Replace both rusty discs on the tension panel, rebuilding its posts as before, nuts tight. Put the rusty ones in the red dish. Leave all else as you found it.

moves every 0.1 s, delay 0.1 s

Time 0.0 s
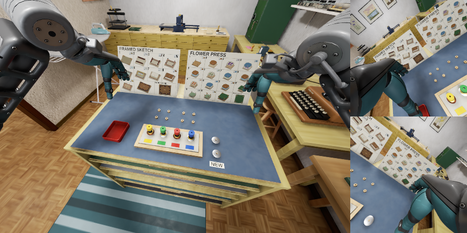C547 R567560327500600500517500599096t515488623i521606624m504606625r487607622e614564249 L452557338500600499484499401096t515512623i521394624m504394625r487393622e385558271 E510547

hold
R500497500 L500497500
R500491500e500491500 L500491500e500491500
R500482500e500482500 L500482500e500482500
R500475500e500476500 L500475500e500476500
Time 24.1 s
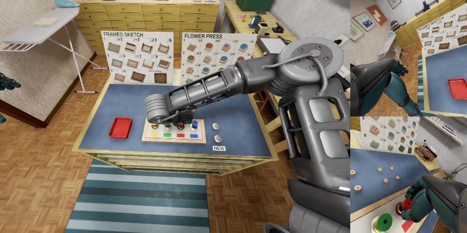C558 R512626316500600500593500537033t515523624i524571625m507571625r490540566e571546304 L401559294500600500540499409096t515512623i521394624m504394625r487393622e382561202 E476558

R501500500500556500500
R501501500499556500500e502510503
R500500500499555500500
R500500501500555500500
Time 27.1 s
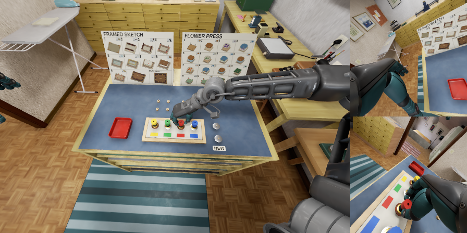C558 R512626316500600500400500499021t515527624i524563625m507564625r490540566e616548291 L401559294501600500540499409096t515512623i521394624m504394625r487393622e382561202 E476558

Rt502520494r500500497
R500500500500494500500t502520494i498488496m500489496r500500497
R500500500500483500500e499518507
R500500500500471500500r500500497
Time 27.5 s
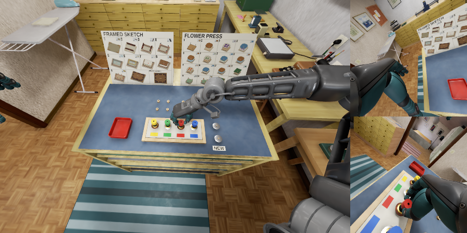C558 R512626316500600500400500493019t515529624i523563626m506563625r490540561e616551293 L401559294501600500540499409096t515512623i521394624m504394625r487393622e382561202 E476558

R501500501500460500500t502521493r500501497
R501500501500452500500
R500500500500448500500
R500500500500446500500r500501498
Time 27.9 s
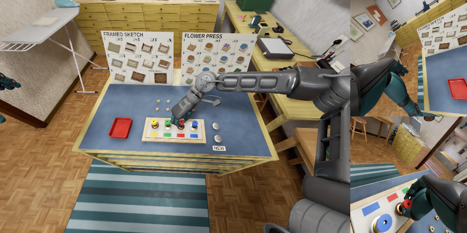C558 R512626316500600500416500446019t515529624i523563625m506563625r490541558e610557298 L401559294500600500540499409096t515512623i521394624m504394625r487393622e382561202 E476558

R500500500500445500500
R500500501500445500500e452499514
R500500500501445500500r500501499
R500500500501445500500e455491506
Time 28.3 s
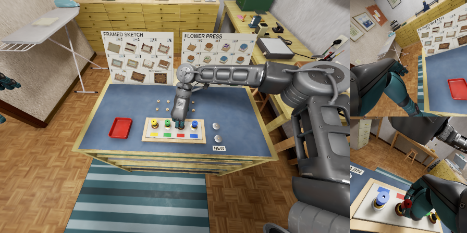C558 R512626316500600499487499401019t515529624i523563625m506563625r490542556e587559306 L401559294500600500540499409096t515512623i521394624m504394625r487393622e382561202 E476558

R500500501501445499500
R500500501501445499500
R500500500501445500500
R500500500501445500500
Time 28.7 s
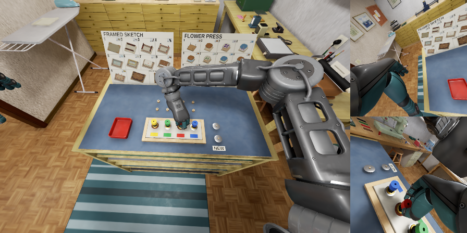C558 R512626316500600499560499420019t516529624i524563625m506562625r490543556e573557307 L401559294500600500540499409096t515512623i521394624m504394625r487393622e382561202 E476558

R499500501501445500500
R499500501501445500500
R499500500501445500500
R499500500501445501500
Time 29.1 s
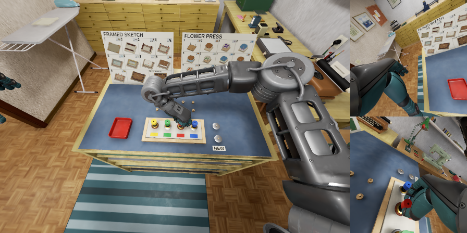C558 R512626316500600499597499476019t516529624i524563626m506563625r490543556e569555307 L401559294501600500540499409096t515512623i521394624m504394625r487393622e382561202 E476558

R500500500501445501500
R500500500501445501500
R499500500501445501500e527487495
R499500500500445501500
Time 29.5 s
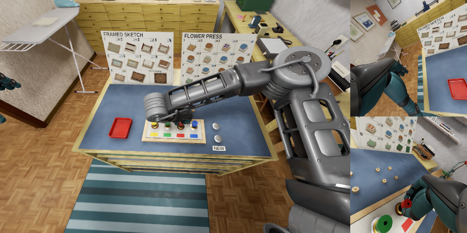C558 R512626316501600500580500560019t516529624i524563626m506563625r490543556e578550305 L401559294501600500540499409096t515512623i521394624m504394625r487393622e382561202 E476558

R499500500500445500500
R500500500500446500500
R500500499500446500500e551501487
R500500499500445501500
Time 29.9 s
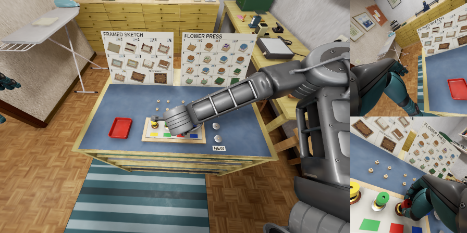C558 R512626316501600500525500597019t515529624i523563625m506562625r490543556e591548303 L401559294501600500540499409096t515512623i521394624m504394625r487393622e382561202 E476558

R500500499500445500500
R500500499500447500500
R500500499499452500500e537512482
R500500499499456501500
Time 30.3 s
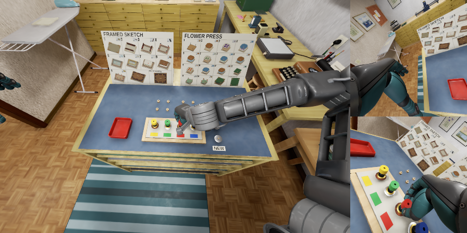C558 R512626316501600500450500587019t515529624i524563625m506563625r490543556e612553295 L401559294501600500540499409096t515512623i521394624m504394625r487393622e382561202 E476558

R500500499500462500500
R500500499500468500500e512511495
R500500500500479500500
hold
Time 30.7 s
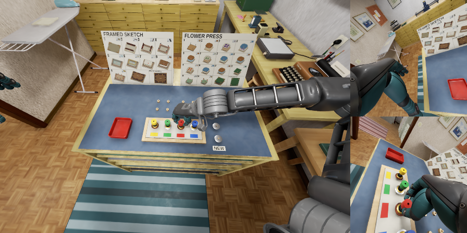C558 R512626316500600500410500544019t515529624i524563625m506563625r490543556e621557291 L401559294501600500540499409096t515512623i521394624m504394625r487393622e382561202 E476558

R500500500500498500500
hold
Rt500518494i499489496m499491496
Rt500508498i499495499m500496499
R500500500500501500500t500499500i500501500m500501500
R500500500500505500500t500498500i499503500m500503500
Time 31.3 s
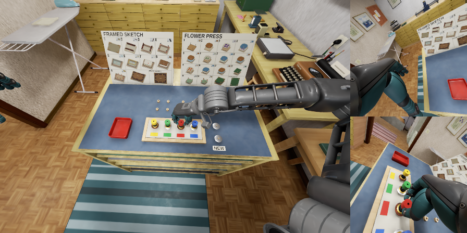C558 R512626316500600500408500540020t515528624i524563626m506563626r490543556e621558291 L401559294501600500540499409096t515512623i521394624m504394625r487393622e382561202 E476558

R500500499500510500500t500496500i500505500m500505500
R500500499499521499500t500494500i500507500m500508500r500499503e497505504
R500500500499533499500i500505500m500506500r500499505e493508508
R500501500500542500500t500499500m500503500r500499505
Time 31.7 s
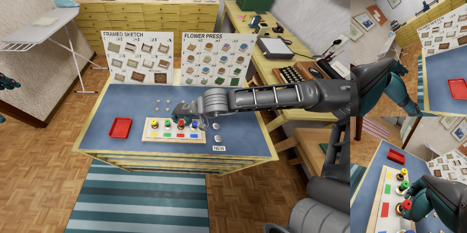C558 R512626316501600499419501559032t515523624i524570626m506570626r490542557e619559292 L401559294501600500540499409096t515512623i521394624m504394625r487393622e382561202 E476558

R499500500501548500500r500499506
R499499501501552500500r500499505
R499500500500554500500r500499504
R499500500500556500500e444490521
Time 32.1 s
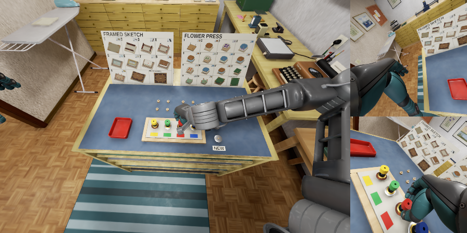C558 R512626316501600499466501594034t515523624i523571626m506571626r490541564e610558298 L401559294501600500540499409096t515512623i521394624m504394625r487393622e382561202 E476558

R500500500500557499500
R500500500500557499500e444493512
R500501499499556499500e448484505
R500501500499556499500e450469497
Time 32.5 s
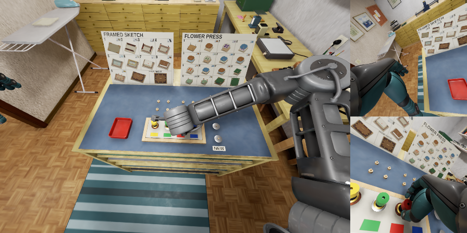C558 R512626316500600500544500590033t515523624i523571626m506571626r490540566e588555305 L401560294500600500540499409096t515512623i521394624m504394625r487393622e382561202 E476558

R500499501500556499500e455472494
R500499501500556499500e465482494
R500500500500556499500e476496498
R500500500500556500500
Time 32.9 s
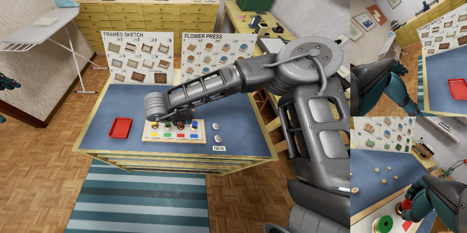C558 R512626316500600500598500522033t515523624i523571626m506571626r490540566e568545304 L401559294500600500540499409096t515512623i521394624m504394625r487393622e382561202 E476558

R500500500500556500500
R501500500500556500500e504511504
R501500500500556500500
R501500500500556500500
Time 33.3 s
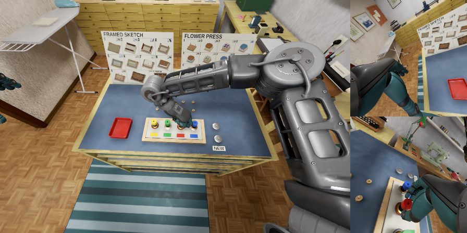C558 R512626316500600500583500445033t515523624i523571626m506571626r490540566e569550305 L401559294500600500540499409096t515512623i521394624m504394625r487393622e382561202 E476558

R501500500500556500500
R500500500500556500500
R500500500500556500500
R501500499500555500500
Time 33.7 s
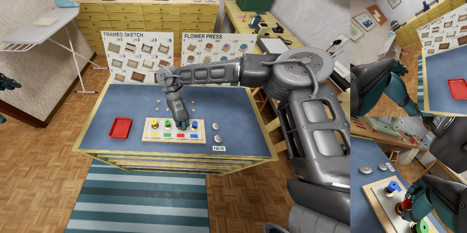C558 R512626316500600500518500402033t515523624i523571626m506571626r490540566e582553306 L401560294501600500540499409096t515512623i521394624m504394625r487393622e382561202 E476558

R501500499500556500500
R501501500500556500500
R500500500500556500500
R500500499500555501500e546499481
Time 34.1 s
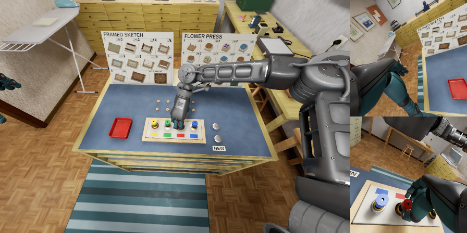C558 R512626316501600500450501413033t515523624i523571626m506571626r490540566e596553302 L401560294501600500540499409096t515512623i521394624m504394625r487393622e382561202 E476558

R500500499501554501500
R501500499501551501500
R500499500500541501500e519487484
R499499500499528501500e514495490
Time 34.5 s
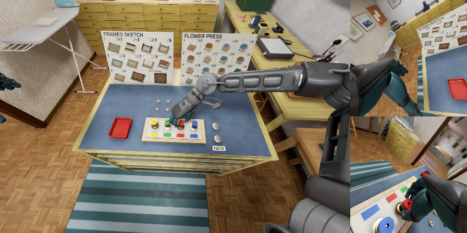C558 R512626316501600500404501472033t515523624i523571626m506571626r490540566e612549294 L401559294501600500540499409096t515512623i521394624m504394625r487393622e382561202 E476558

R499500500500515500500
R500500500500506500500
R500500500
hold
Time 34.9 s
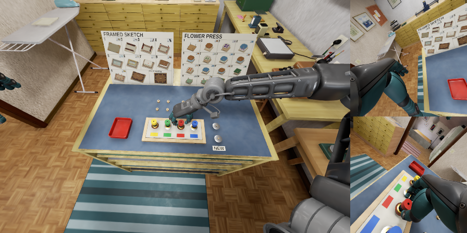C558 R512626316500600500400500499033t515523624i523571626m506571626r490540566e615547291 L401559294501600500540499409096t515512623i521394624m504394625r487393622e382561202 E476558

Rt500503500i500496500m500496500
Rt500504500i500495500m500495500
Rt500504500i500495500m500494500
Rt500503500i500494500m500494500
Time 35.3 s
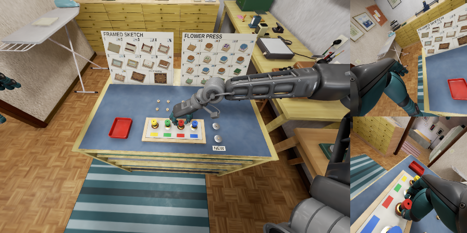C558 R512626316500600500400500499027t515526624i523567626m506567626r490540566e615547291 L401559294501600500540499409096t515512623i521394624m504394625r487393622e382561202 E476558

Rt500503500i500495500m500494500
Rt500501501i500494500m500499500
Rt500505499i500497499m500497498
Rt501513496i499494497m500493496r500500498
R500500500500499500500t501517495i499493497m500491496r500500497e502505501
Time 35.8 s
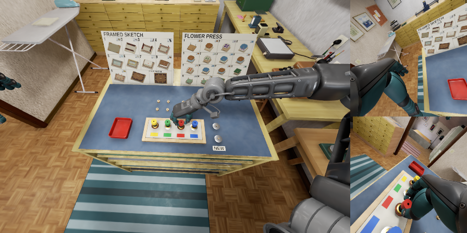C558 R512626316500600500400500499021t515527625i524563626m506564626r490540566e615547291 L401559294501600500540499409096t515512623i521394624m504394625r487393622e382561202 E476558

R500500500500491500500t501514496m500492497e502515504
R500500500500480500500r500500497
R500500500500466500500r500500497
R500500500500455500500
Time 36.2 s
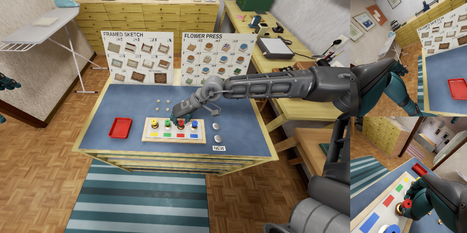C558 R512626316500600500401500486019t516528624i524562625m507563625r490540562e615552293 L401559294501600500540499409096t515512623i521394624m504394625r487393622e382561202 E476558

R500500500500449500500r500500497
R500499500500446500500t501516495i498492498m499491497
R500499500500445500500t501518494i498491497m499490496r500501497
R500500500500445500500t501519494
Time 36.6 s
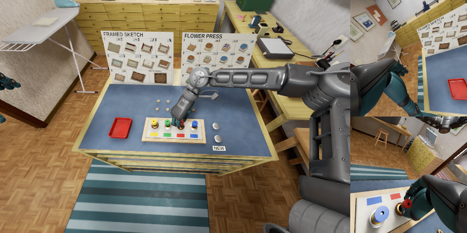C558 R512626316500600500440500420019t516529624i523562625m506563625r490540558e599558303 L401559294500600500540499409096t515512623i521394624m504394625r487393622e382561202 E476558

R500500500500445500500i499490497
R500500500500445500500t500519494r500501499e452494509
R499500501500445499500i499491497
R499500501501445499500
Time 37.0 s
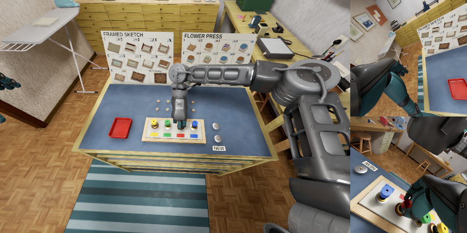C558 R512626316500600499514499401019t517529624i524562625m506563625r490542556e581558307 L401559294500600500540499409096t515512623i521394624m504394625r487393622e382561202 E476558

R499500500501445500500e469493500
R500500500501445500500e474488498
R499500500501445500500e477477494
R499500500501445500500e483473492
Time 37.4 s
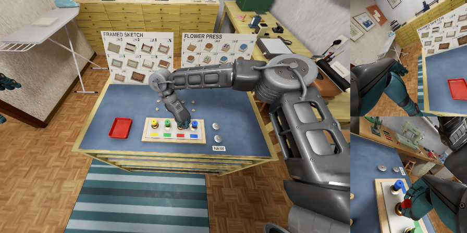C558 R512626316500600499580499440019t517529624i524562625m506563625r490542556e569553306 L401559294501600500540499409096t515512623i521394624m504394625r487393622e381561202 E476558

R500500500501445500500
R500500500501445500500
R499500500501445501500t498519494i498490497r500501499e509485495
R500500500501445501500
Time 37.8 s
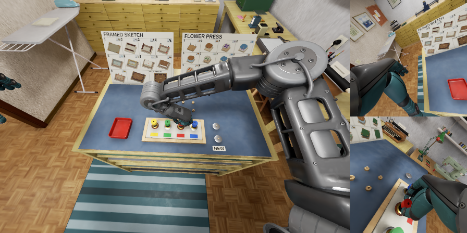C558 R512626316501600499599499513019t517529624i524563625m506563625r490542556e569546304 L401559294501600500540499409096t515512623i521394624m504394625r487393622e382561202 E476558

R500500500501445501500
R500500499500445501500
R500499499500444501500
R500500499500444501500
